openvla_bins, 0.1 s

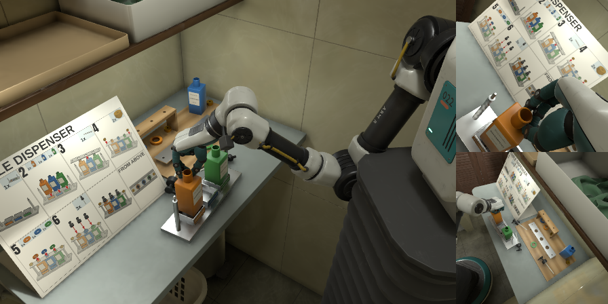R -98 47 969, -10 77 63, -99 -14 0, 4, tips 14 37 123, 25 62 127, 6 50 124, -10 42 58, -21 41 53. Base. Camera 808, 0 -77 -63

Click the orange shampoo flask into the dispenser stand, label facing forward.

128 128 129 129 129 127 0 128 128 128 128 128 128 128 128 128 128 128 128 128 128 128 128 128 128
